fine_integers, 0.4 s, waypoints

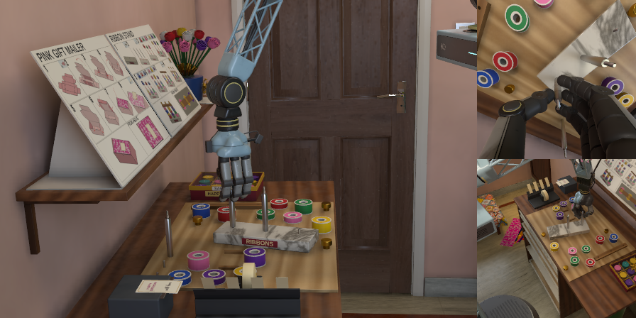R 763 -18 143, 0 0 -100, -35 94 0, 11, tips 0 -15 175, 30 9 175, 0 19 178, -30 9 176. Camera 799 1703 680, -3 -97 -25, -100 5 -4
76266,-1850,14295,5644,-30874,-66,1059,0,-1528,17453,3034,950,17541,0,1861,17802,-3034,913,17569

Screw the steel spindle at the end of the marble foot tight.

76257,-1744,14336,-7585,-30480,-20,0,0,-682,17164,3034,944,17498,0,661,17505,-3034,1008,17576
